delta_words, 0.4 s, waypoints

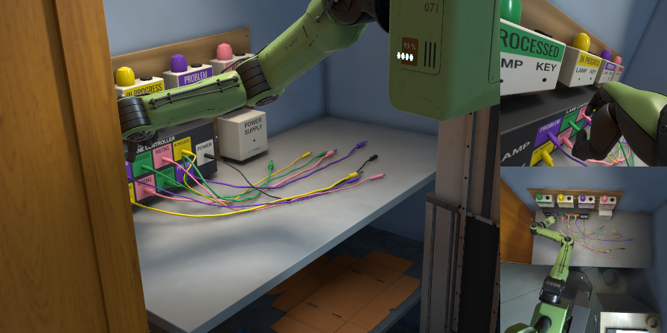R -283 454 1319, -22 88 42, 25 -36 90, 17, tips 17 25 106, 17 69 108, 6 44 74, -10 40 66. Base. Camera 1455, -2 36 93, 100 6 0

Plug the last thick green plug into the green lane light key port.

R right 14 up 37 near 4 tipaway 10 ccw 19 tipright 15 open 1t500500500i500500500m500500500r500500500 B500500500
